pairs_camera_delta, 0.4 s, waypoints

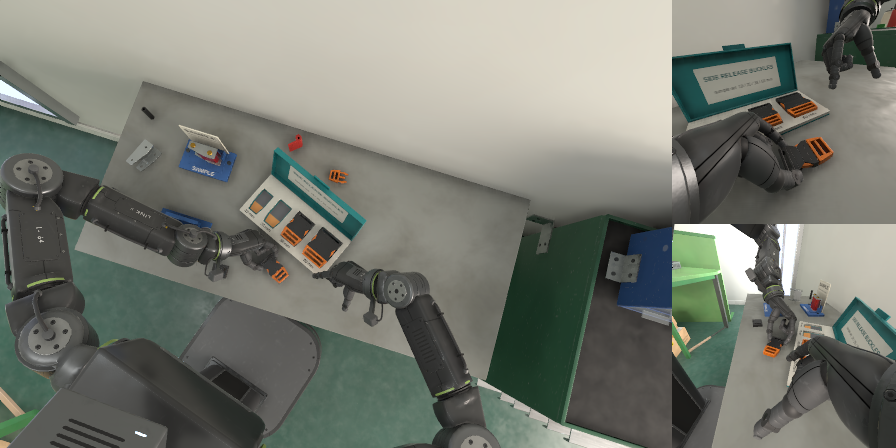R -13 150 981, -43 50 75, -68 -73 10, 59, tips 12 -10 103, 12 88 104, 5 36 62, -9 34 55, -18 33 50. L -164 86 1046, 37 56 74, -75 65 -11, 21, tips 14 -17 104, 13 -63 105, 5 -38 53, -8 -36 47, -19 -35 43. Base. Camera 1911, 2 -15 -99

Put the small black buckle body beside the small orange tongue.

R: position x=-94 y=-37 z=+27 rotation rx=+0.5 ry=+0.3 rz=+0.5 grip=-1 thumb thumb_x=+0 thumb_y=+0 thumb_z=+0 index index_x=+0 index_y=+0 index_z=+0 middle middle_x=+0 middle_y=+0 middle_z=+0 little little_x=+0 little_y=+0 little_z=+0 | L: position x=-21 y=-28 z=-12 rotation rx=+0.0 ry=-0.8 rz=-5.1 grip=+7 thumb thumb_x=+0 thumb_y=+7 thumb_z=+0 index index_x=+0 index_y=-6 index_z=+0 middle middle_x=+0 middle_y=+0 middle_z=+1 ring ring_x=+0 ring_y=+0 ring_z=+1 little little_x=+0 little_y=+1 little_z=+1 | base forward=+0 left=+0 turn_left=+0.0
